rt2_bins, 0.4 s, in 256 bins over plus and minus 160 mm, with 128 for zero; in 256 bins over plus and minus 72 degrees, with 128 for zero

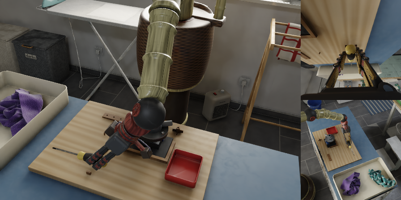R 795 69 83, 6 -58 -82, 100 9 0, 32. Camera 1292 459 759, -74 -33 -59, -44 90 4

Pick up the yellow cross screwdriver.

0 102 140 179 167 125 124 255
